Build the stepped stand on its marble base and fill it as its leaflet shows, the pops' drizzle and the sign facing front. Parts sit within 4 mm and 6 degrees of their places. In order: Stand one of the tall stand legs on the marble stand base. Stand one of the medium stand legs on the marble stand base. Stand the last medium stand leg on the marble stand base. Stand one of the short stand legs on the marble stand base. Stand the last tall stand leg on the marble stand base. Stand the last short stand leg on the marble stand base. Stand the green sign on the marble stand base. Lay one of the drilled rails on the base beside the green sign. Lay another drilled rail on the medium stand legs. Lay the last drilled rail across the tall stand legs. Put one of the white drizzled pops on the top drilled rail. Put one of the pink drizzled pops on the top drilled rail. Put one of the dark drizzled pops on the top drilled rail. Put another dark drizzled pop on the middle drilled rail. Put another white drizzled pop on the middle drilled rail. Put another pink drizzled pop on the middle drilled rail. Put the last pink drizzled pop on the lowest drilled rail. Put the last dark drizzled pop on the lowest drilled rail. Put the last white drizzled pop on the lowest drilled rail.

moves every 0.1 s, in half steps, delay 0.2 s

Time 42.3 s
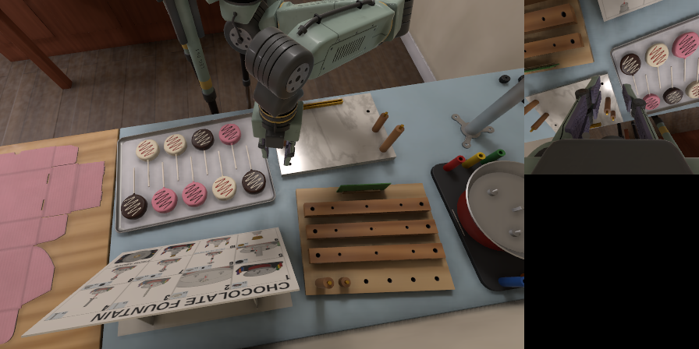C567 R503628316500600500401500513036e560594380

hold
hold
hold
R507496483498500500500
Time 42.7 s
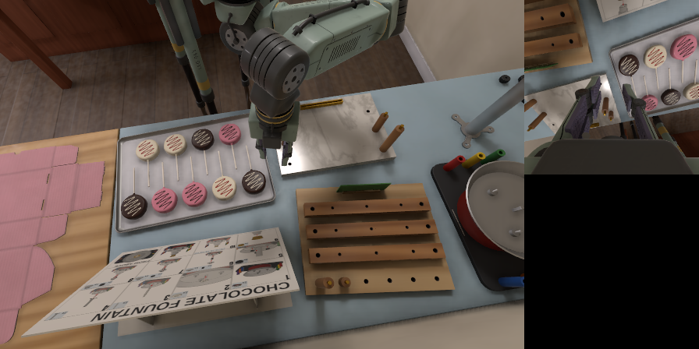C567 R502628316500600500401500512036e559594381

R516494460496500501500
R528496433494500501500
R538500411492500501500e485506467
R542504397490500501500e482508461
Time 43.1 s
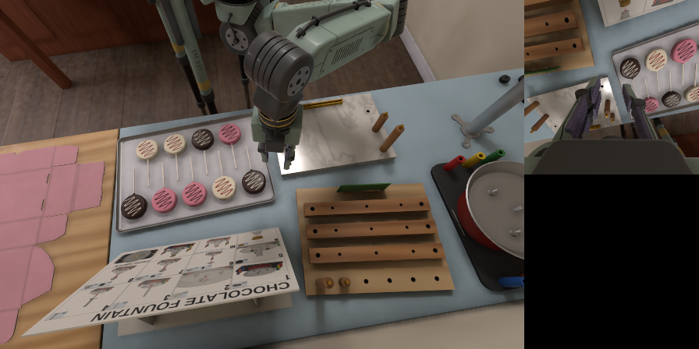C567 R504627310500600498401500512036e558595377

R545506389488498500500e478508456
R548508384488498500500e473510451
R549508386488498500500e469512449
R550508382488500500500e462512444
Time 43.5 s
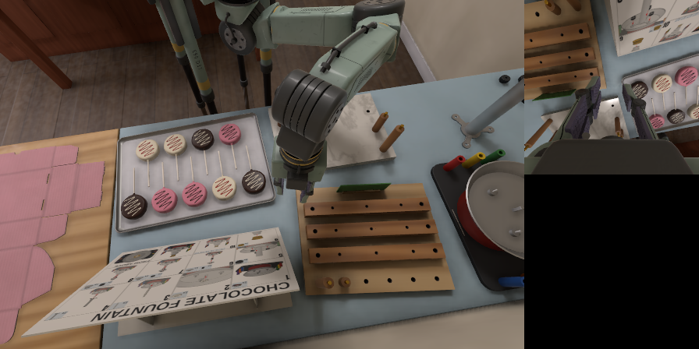C567 R513627289499600492401500512036e553596368

R547510386488500500500e458510445
R544512391488500500500e454510445
R541512403488498498500
R532512424490498499500
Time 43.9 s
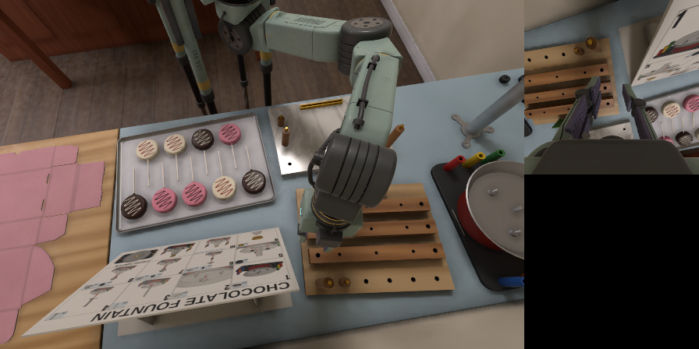C567 R522629267497599486401499512036e546598358

R522514447492500499500
R510508471
R504502488
hold
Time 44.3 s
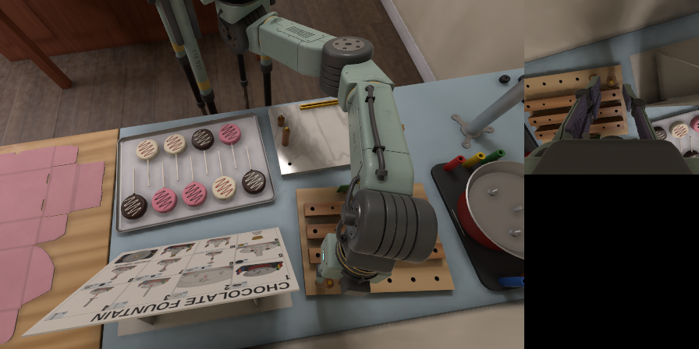C567 R529632251497598481401499511036e536601348

hold
R496512499
R492524499
R494544499
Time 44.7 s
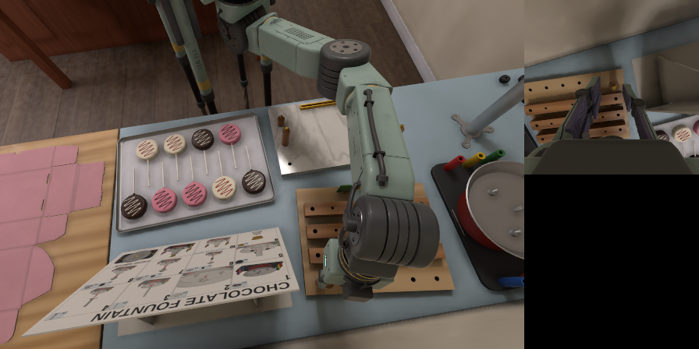C567 R529632250498598480401500511036e537601348

R498558500e521528511
R500562500e519526509
R500554500
R500530500
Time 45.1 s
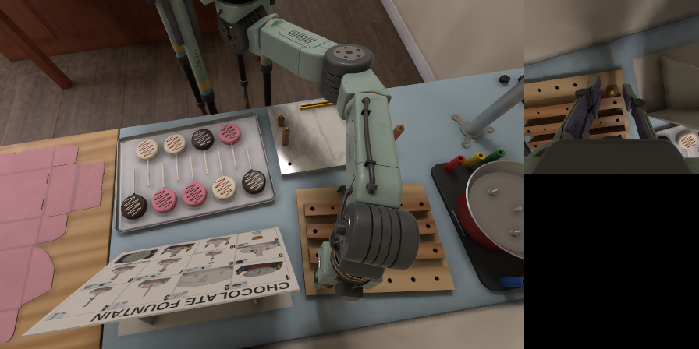C567 R528642250498598480401500511036e540606349

hold
hold
R500498500500500500464
hold
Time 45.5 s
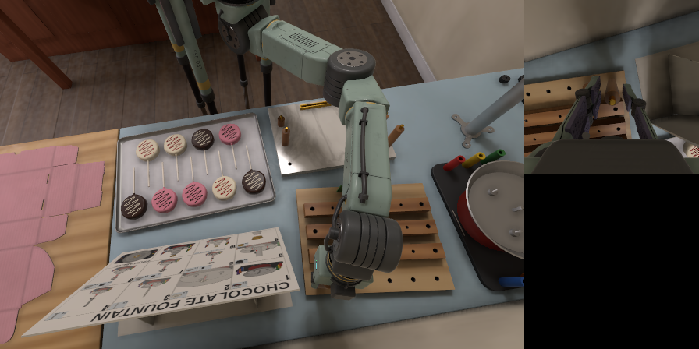C567 R528648250498598480401500511036e541609350

R500500500
hold
hold
hold
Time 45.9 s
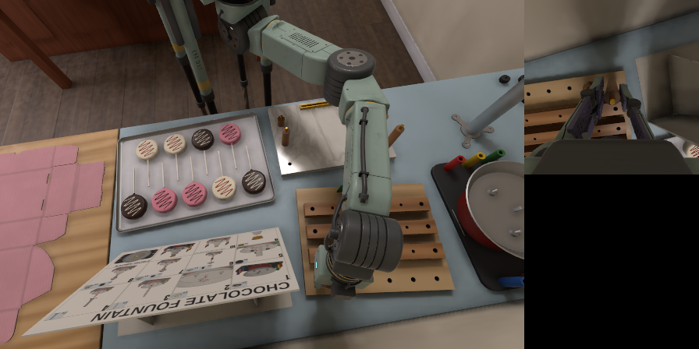C567 R528648250498598480401500511021e541608350

hold
hold
R500472500
R499442504
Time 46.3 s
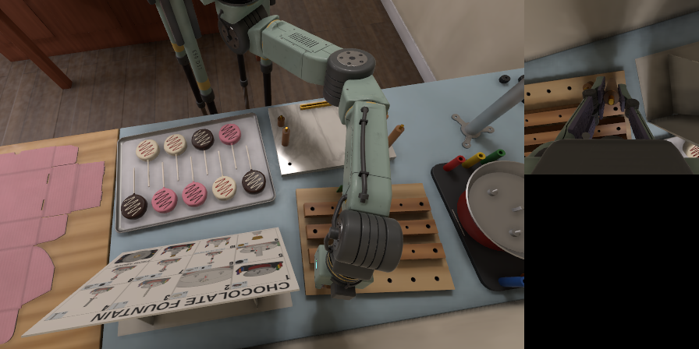C567 R528648250498598480401500511020e541608350

R495424521
R491428547e521460533
R486446583e553470565
R481468614e572482588
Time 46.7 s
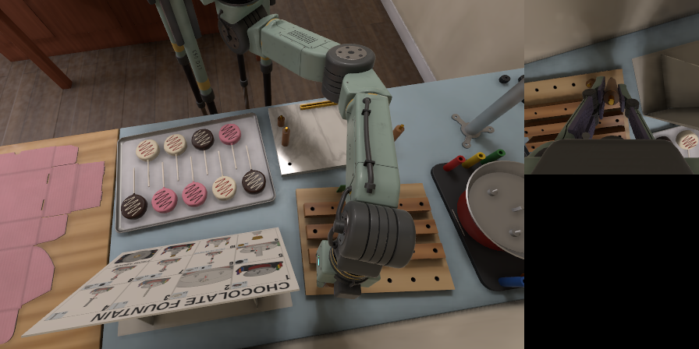C567 R528636253498598479401500511020e542602352

R476488634e578496601
R476500636e568502599
R476510634e557508593
R476514634e549512592
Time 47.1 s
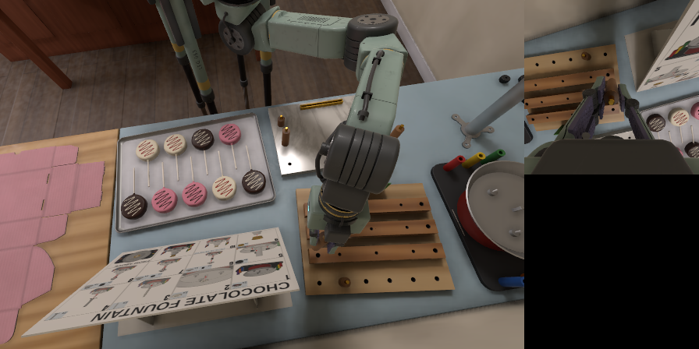C567 R523630277499598478401501511020e558600373

R476516636e542512595
R474518632e535514592
R475520628e529520587
R478520618e522518582
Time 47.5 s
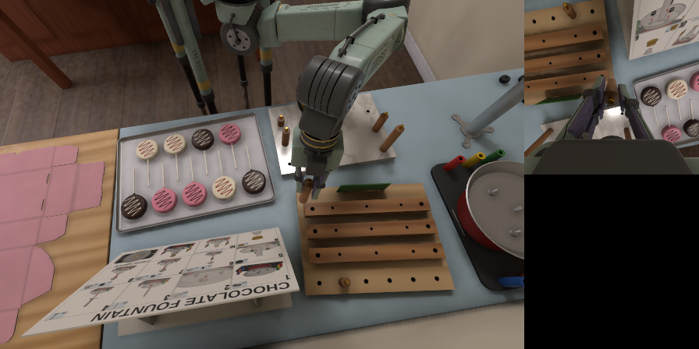C567 R519633305499598478401501511020e567602393

R484520593
R489518561
R494518529
R497514510
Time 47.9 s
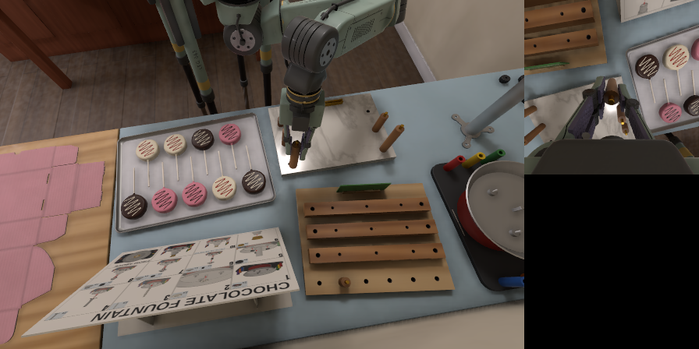C567 R515637327498598479401501511020e570606407

R500508502
hold
R500500500
hold
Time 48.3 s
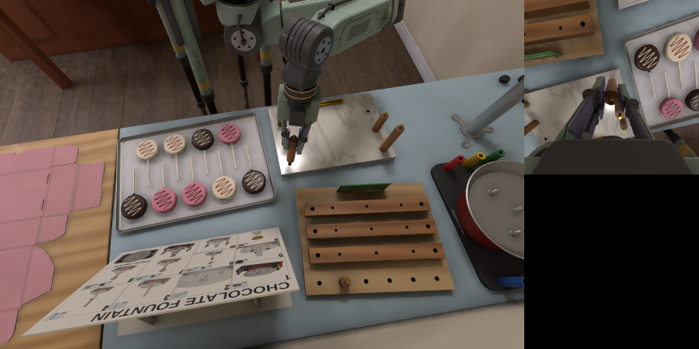C567 R514639329498598480401500511020e571607408

R500502500
R499512504498498500500
R499520506498498498500
R499522504498500498500
R500522502
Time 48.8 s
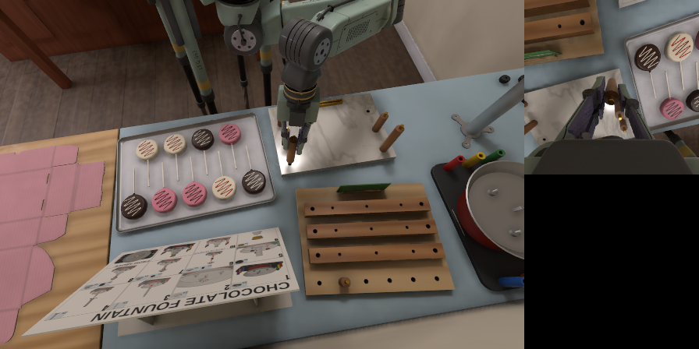C567 R514642330499598479401501510020e571608409

R500526500
R498530500
R498522500
hold
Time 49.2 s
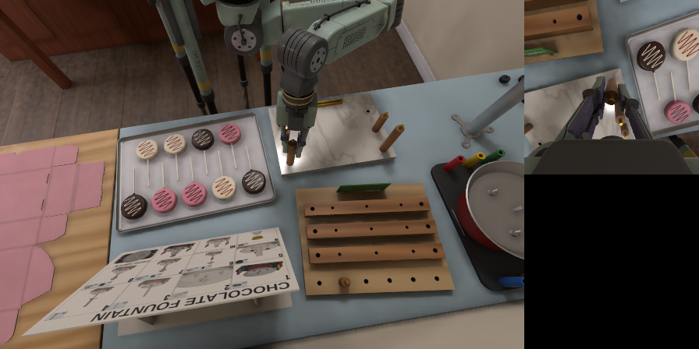C567 R514646330499598479401501511020e572610409

hold
R500502500500500500515
hold
hold
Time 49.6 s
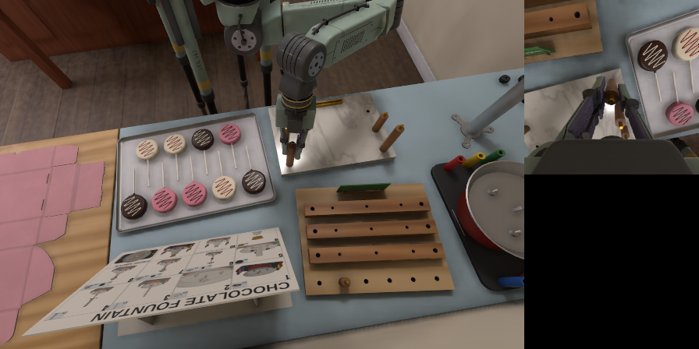C567 R514648330499598478401501511021e572612409

hold
hold
hold
hold
